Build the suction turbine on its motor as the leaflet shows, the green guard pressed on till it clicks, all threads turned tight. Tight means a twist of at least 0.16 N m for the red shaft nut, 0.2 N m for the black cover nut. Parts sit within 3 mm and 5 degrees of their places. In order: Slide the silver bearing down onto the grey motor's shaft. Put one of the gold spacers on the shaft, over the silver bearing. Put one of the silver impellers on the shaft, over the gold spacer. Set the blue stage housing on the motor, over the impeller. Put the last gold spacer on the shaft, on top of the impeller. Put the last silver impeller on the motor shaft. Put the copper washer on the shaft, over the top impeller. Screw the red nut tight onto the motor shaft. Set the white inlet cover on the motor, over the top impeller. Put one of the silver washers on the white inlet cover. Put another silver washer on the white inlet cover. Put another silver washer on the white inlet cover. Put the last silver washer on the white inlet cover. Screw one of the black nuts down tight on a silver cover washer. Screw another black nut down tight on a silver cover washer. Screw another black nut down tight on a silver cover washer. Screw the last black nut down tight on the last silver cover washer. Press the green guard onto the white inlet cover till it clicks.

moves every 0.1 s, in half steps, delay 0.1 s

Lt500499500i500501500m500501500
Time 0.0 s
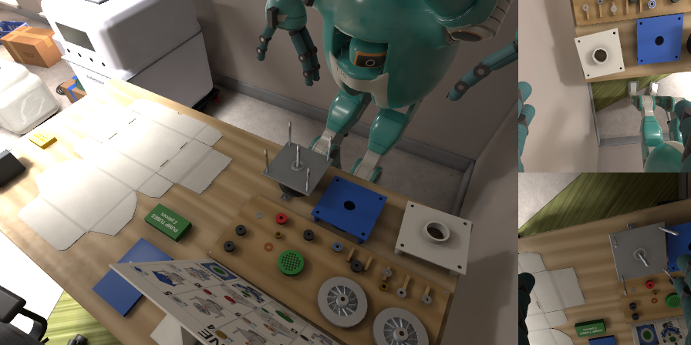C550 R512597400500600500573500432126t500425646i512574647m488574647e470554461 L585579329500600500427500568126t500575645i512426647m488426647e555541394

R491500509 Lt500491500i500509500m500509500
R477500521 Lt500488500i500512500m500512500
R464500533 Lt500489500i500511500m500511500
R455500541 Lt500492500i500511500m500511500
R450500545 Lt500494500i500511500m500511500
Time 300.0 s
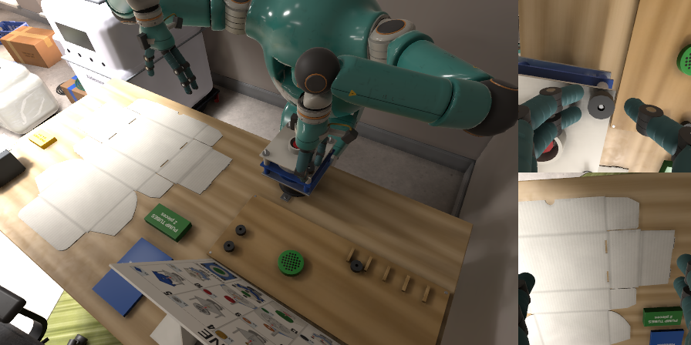C550 R438615421500600499583499444126t500425646i512574647m488574647e403591478 L521634355501600501464501407037t500527645i512473647m488472647e593593349

L502498500500396500500t500496500i500504500m500504500
L502500502502396500500i500505500m500505500
L502500502500404500500t500496500i500505500m500505500e505488503
L500500500500440500500t500496500i500505500m500505500
Lt500496500i500505500m500505500
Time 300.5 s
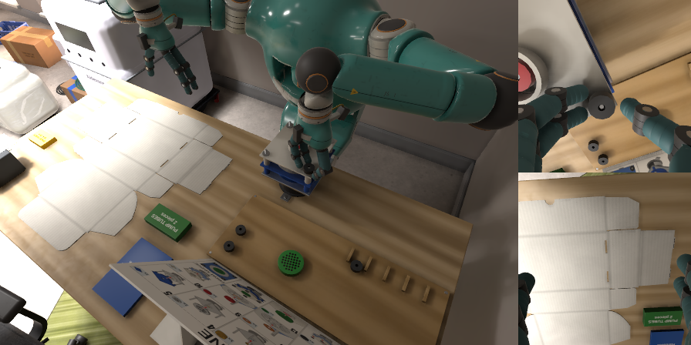C550 R438615421500600499583499444126t500425646i512574647m488574647e403591478 L522634355501600501553500415028t500523645i512478647m488478646e594590350

L500500500t500496500i500505500m500505500
L500500500500500500500t500496500i500505500m500505500
Lt500496500i500505500m500505500
L500500500500504500500t500496500i500501500m500501500
L500500500500534500500t500492497i500507497m500507497
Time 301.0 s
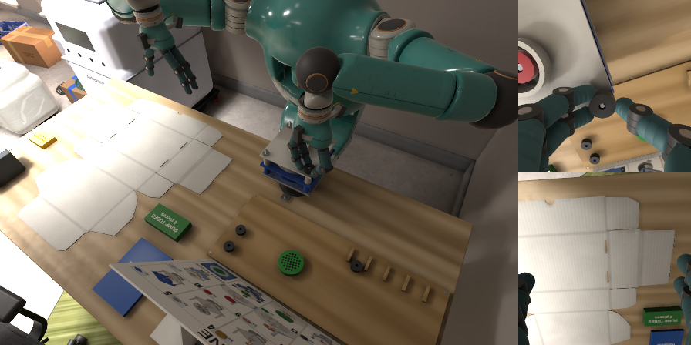C550 R438615421500600499583499444126t500425646i512574647m488574647e403591478 L522634355501600501556501417017t500518645i512483647m488483647e594590350

L500500498500568500500t500481491i500516493m500515493
L498500498500584500500t500473485i500523490m500523490
L500500500500588500500i500524489m500521491e498506498
L502500500500588500500t500474486i500525489
L502498500500584500500m500517493
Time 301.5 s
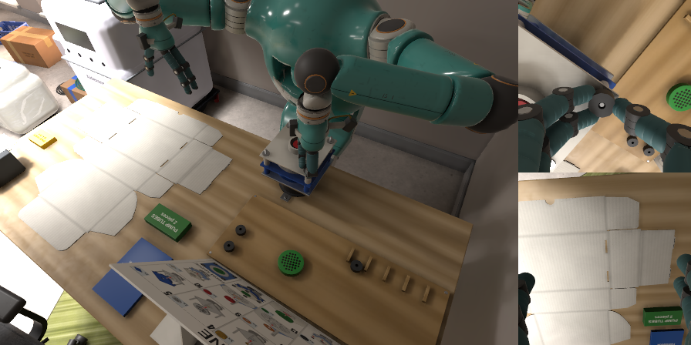C550 R437615421500600499583499444126t500425646i512574647m488574647e403591479 L521634355500600502492502400012t500515644i512483647m488488645e593592349

L502498500500554500500i500525488m500515493
L506500499498520498500
L508498497i500528487m500510495
hold
L508498497500502500500
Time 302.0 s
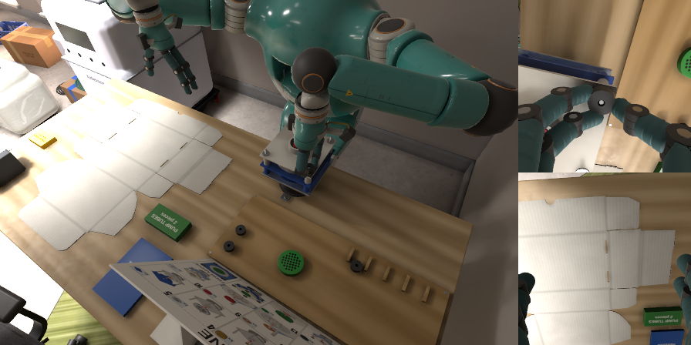C550 R437615421500600499583499444126t500425646i512574647m488574647e403591479 L520634355501600501461502408010t500514644i512482647m488492644e592593349

L508498497500526500500
L508498497500550500500e506500501
L507498495500538498500e502494502
L507498495498514498500i500530486m500507497
hold
